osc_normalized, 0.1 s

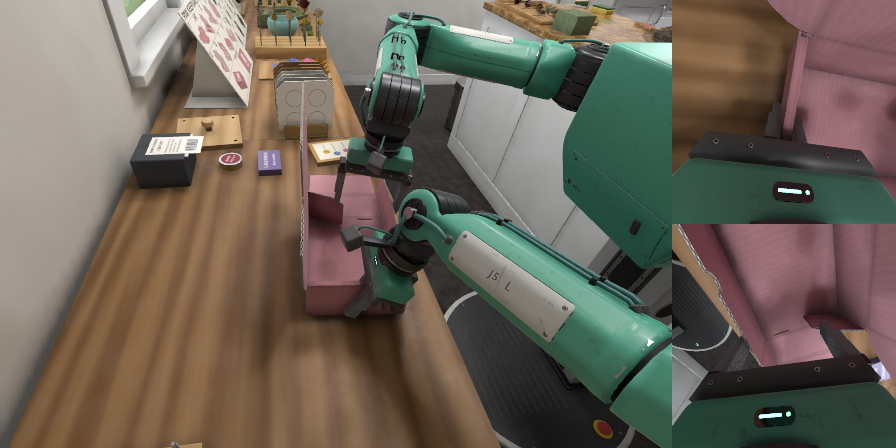R 573 -92 873, 11 -2 -99, 97 -23 11, 103. L 635 107 821, 44 -4 -90, -10 -99 -1, 9. Base. Camera 740 443 1310, -15 -73 -67, -99 16 5

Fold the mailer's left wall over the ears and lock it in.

[-0.022, -0.006, 0.135, 0.002, -0.005, -0.029, -0.14, 0.000, 0.000, 0.000, 0.000, 0.000, 0.000, 0.88, 0.000, 0.000, 0.000]
